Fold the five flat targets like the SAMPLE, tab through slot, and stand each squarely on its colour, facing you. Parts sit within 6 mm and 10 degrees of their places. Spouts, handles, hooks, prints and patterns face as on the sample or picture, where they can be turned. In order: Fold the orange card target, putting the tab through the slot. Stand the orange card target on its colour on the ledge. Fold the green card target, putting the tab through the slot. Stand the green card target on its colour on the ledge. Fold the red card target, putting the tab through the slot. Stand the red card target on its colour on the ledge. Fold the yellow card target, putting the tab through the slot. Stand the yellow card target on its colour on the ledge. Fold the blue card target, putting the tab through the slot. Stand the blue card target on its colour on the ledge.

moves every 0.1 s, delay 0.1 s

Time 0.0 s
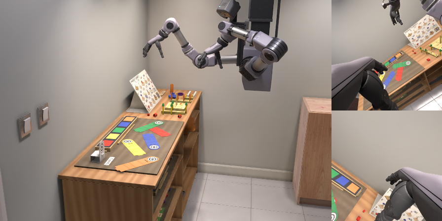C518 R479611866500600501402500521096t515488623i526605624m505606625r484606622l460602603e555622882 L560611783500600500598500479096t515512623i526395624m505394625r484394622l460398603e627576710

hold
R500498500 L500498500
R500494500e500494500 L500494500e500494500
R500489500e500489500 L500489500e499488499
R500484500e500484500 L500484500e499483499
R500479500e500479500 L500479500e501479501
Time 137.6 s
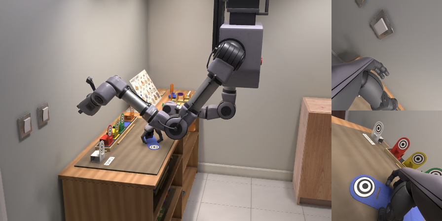C518 R479714755500600500401500489036t515511614i524581614m505544569r489540561l473538555e577656730 L411627671494508599573432510059t515490624i524416625m505415625r489460566l473462560e509641621

R496478498500498500500 Lt500489500i499511500m500511500
R493468496500496500500m500500497r500501497l500501498 Lt500490500i499511500m500512500
R490461493500493501500 L499500501t500491500i499511500m500512500
R483456488500487503500 L497504506500500498500t500491500i500505500m500507500
R477454483500481504500m500501498r500501499l500501499 L493507512499500495500t500498500i500505500m500504500
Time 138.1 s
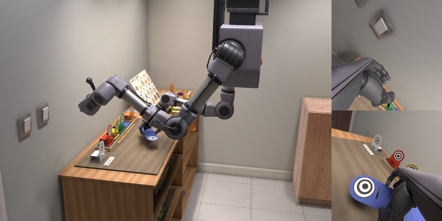C518 R475698752498600500402498480036t515511614i524581614m505544565r488541557l473539552e574656729 L411627671494508599572432510027t515475624i522433625m505433625r489460566l473462560e509641621

R470456479501475505500 L490510520498500493500t500497500m500503500
R465460477502471507500 L489512527498501492500t500498499m500502499
R463463475502469510500 L491515536497502490500t501487497i499507498m500506498r500500498l500500498
R462467474502469512500 L494515542496503489500t500499500i500501500m500501500r500499500l500501500
R462468474502470514500 L498513546496504489500t500496499i500503499m500502500l500500499
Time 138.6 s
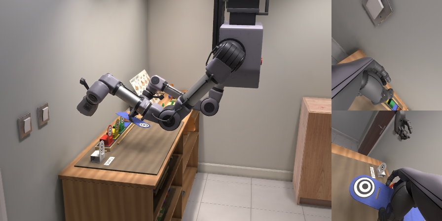C518 R457675740484599500425487435037t515511614i524581614m505545563r488542556l472539552e555652729 L406634686498513599561422511012t516466623i522439625m505438624r489460565l473462559e503636635

R462468473501470515500 L501511547496504490500t499505502i500497501m500498502r500500501l500500501
R468471476501473514500 L504509542496504493500m500498501
R474475480501478513500 L505507536496503495500
R480480483500483511500 L505505527497502496500
R485486488499488508500 L504503519i500499500
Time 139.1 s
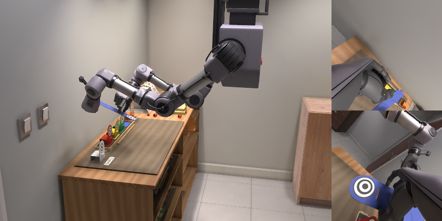C518 R439659726462592489470477408037t515511614i524581614m505545563r488542556l472539552e536643731 L408640708507519598550414513018t515470625i522437625m505436625r489460566l473462559e499626652

R492492493499493505500 L502502511499501499500
R496496497500497503500 L501501506
L500500502
hold
R500500500 L500500500
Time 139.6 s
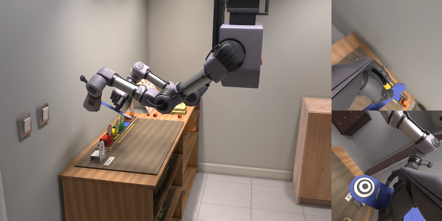C518 R435656723456589485480474405037t515511614i524581614m505545563r488542556l472539552e531640732 L409640713509520598549414513018t515470625i522436625m505436625r489460566l473462559e498624656

hold
L500501502t500497500i500502500m500502500
L501503510500499500500t500494500i500505500m500505500
L501505518500497499500t500494500m500505500
L501505518t500494500i499505500m500506500
Rt503516497r500501500l500501499 L501503514t500494500i499505500m500506500
